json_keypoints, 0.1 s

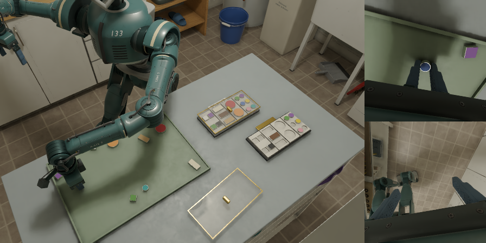R 310 -367 170, 0 0 -100, 0 -100 0, 110. L 594 174 25, 0 1 -100, -46 -89 0, 21. Base. Camera 812 702 958, -54 -28 -79, -47 88 0
{"right": {"points": [310.4, -366.8, 289.9, 310.4, -301.8, 169.9, 310.4, -431.8, 169.9]}, "left": {"points": [594.8, 173.6, 144.6, 584.9, 156.2, 24.5, 603.9, 192.3, 24.6]}, "base": [0.0, 0.0, 0.000]}

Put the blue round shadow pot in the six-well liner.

{"right": {"points": [310.3, -366.6, 290.0, 310.4, -301.6, 170.0, 310.4, -431.6, 170.0]}, "left": {"points": [594.8, 173.5, 148.1, 586.7, 159.6, 28.0, 601.9, 188.6, 28.1]}, "base": [-0.1, 0.0, 0.000]}
